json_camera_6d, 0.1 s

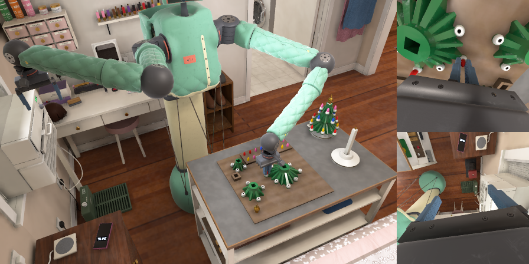R -612 -121 1124, 9 75 65, -88 37 -31, 110. L 353 206 1459, 9 76 64, -92 31 -24, 11. Base. Camera 1977, -9 -76 -65
{"right": {"position": [-0.612, -0.121, 1.124], "rotation": [0.471, 0.543, -0.695, -0.878, 0.368, -0.307], "gripper": 0.110}, "left": {"position": [0.353, 0.206, 1.459], "rotation": [0.383, 0.571, -0.726, -0.919, 0.311, -0.241], "gripper": 0.011}, "base": [0.000, 0.000, 0.000]}

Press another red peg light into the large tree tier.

{"right": {"position": [-0.612, -0.121, 1.124], "rotation": [0.471, 0.544, -0.695, -0.878, 0.367, -0.308], "gripper": 0.110}, "left": {"position": [0.353, 0.213, 1.468], "rotation": [0.384, 0.574, -0.724, -0.919, 0.310, -0.242], "gripper": 0.000}, "base": [0.000, 0.000, 0.000]}
